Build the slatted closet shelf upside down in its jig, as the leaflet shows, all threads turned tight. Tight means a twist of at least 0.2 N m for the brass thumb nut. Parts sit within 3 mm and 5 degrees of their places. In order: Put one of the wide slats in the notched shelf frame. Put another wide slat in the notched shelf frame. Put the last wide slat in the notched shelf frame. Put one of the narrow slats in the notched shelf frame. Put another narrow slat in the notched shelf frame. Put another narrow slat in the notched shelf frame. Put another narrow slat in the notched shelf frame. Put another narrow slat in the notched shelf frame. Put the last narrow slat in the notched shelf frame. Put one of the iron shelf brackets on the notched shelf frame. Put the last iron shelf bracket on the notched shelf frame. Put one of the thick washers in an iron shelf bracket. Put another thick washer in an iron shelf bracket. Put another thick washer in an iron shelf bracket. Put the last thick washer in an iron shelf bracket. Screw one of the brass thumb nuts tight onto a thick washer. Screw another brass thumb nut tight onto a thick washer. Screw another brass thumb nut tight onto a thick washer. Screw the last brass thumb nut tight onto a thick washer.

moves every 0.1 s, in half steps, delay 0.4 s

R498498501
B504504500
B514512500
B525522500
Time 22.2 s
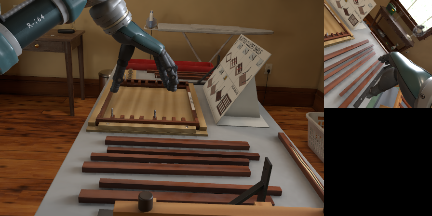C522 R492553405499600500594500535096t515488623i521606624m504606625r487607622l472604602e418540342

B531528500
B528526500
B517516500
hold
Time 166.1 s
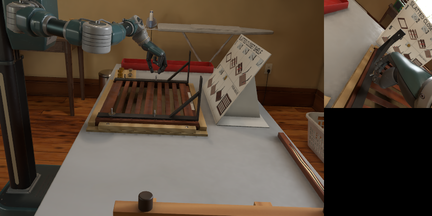C522 R497597592499600500600501500016t515531624i524562625m507563625r490542556l478542551e447548513

hold
R496498504
hold
R498498504
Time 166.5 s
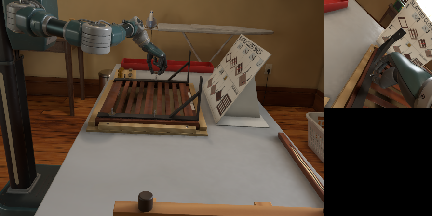C522 R498597592499600500600501500017t515531624i523562625m506563625r490543556l478542551e447548512

hold
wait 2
R498508502
R500518504498500498500
R500524504
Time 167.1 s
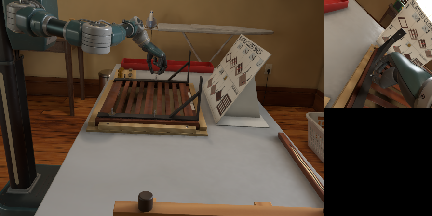C522 R498597593499600500600501500017t515531624i523562625m506563625r490543556l478542551e447548513

R500520502t500507498i500497499m500496498
R498520500t500502500i500499500m500499500
R498524500t500499500i500501500m500501500
R498518502t500499500i500501500m500501500
R498508502t500499500i500502500m500502500
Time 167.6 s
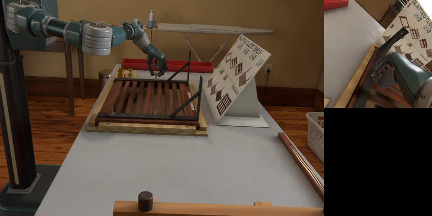C522 R498601593500600499600500500017t515531624i523562625m506563625r490543556l478542551e447550513

Rt500498500i500503500m500503500
Rt501496500i500504500m500504500
Rt501495500
Rt501495500
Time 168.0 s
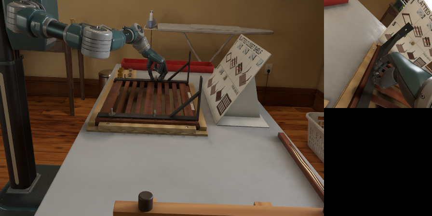C522 R498604593500600499600500500020t514529625i524563625m506564625r490543556l478542551e446552513

Rt501495500
R496492502
R496476502t500497500i499501500e502484498
R495454509t500499500r500499501l500499501e504474500
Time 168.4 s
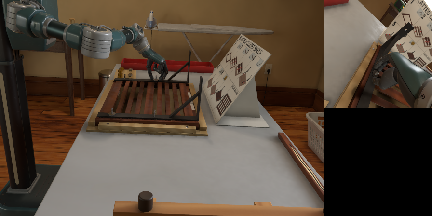C522 R498604593500600499600500500025t514528624i524567625m506568625r490543556l478542551e446552513

R490440519500496500500t500502500i500501500r500500503l500500503e507470505
R476442545500490500500r500499504l500499503e512474521
R455460579500482500500r501497505l501498506e520478544
R440482606500476500500r501497504
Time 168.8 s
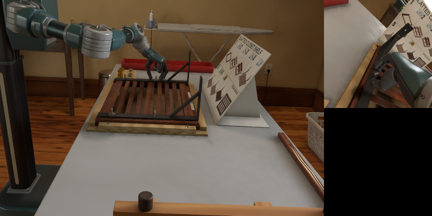C522 R498601593500600499600500500030t515523624i523568625m506568625r490543556l478542551e447549513

R435502617500472502500r500498504l500500503
R435512617500472502500l500500502
R435520615500472500500r500500502e518510581
R433526615500472500500
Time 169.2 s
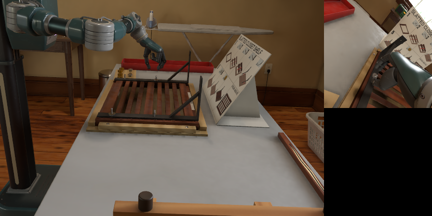C522 R492592603500600499600500509029t515525624i523568625m506568625r490540561l478540556e450545521

R435528615502472500500r500501501
R435532613502474502500r500501501
R438534608502474500500
R447536592500478500500e495518575
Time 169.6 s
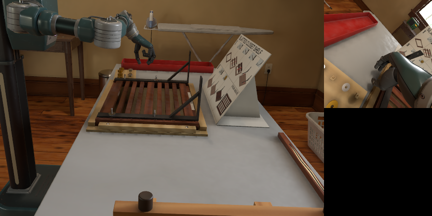C522 R479595626500600499596501528029t515525624i523568625m506568625r490539565l478539559e454547538

R462530566500484500500
R479520536500490500500
R489510515
R496502502
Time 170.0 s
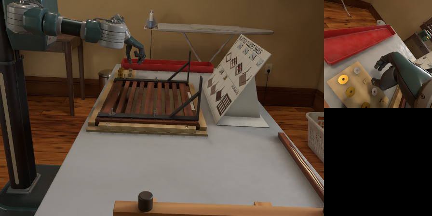C522 R466601648499600499589501545029t515525624i523568625m506568625r490540566l478539559e454552556

hold
hold
hold
hold
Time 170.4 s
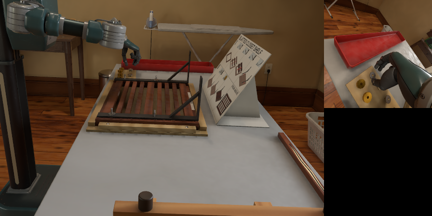C522 R462605655499600499586501550029t515525624i523568625m506568625r490540566l478539559e453553560

R498500498
hold
hold
hold
R498516498e496524496
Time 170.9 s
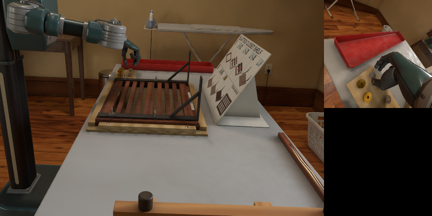C522 R462605655499600499586501550029t515525624i523568625m506568625r490540566l478539559e453553559

R498530496502500498500t500502500i500497500m500497500e491546493
R498536496t500504500i500495500m500495500e489548495
R498530498i500495500m500495500e494528497
R498518500t500504500i500495500m500495500
Rt500503500i500495500m500495500
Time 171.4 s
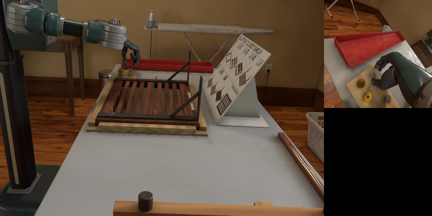C522 R462607655499600499586501550029t515525624i523568625m506568625r490540566l478539559e453557559

Rt500503501i501500500m501500500
Rt500503499i500498499m500498499
Rt500508497i499496498m500496497r500500498l501500498
Rt501513496i498492498m500492497r500500497
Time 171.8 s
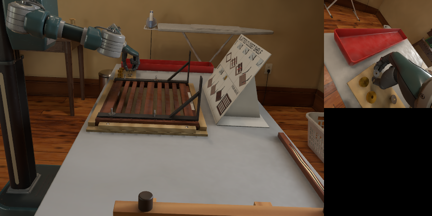C522 R462612654500600500586500550019t515529624i524563626m506563626r490540566l478539559e452561558

Rm500493497l501500497
R498490500r500500497
R498476500r500500497l501500498
R498460484r500500497l500500498
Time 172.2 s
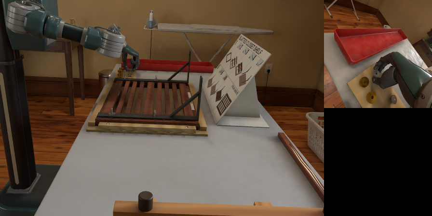C522 R462612654500600500586500550017t515530624i524562625m506562625r490540565l479539558e452561558

R498450458500496500500t501513496r500500497l500500498
R499448424500492500500
R498450394500488500500r500501497l500501498e503470389
R496458376500484500500e493470366
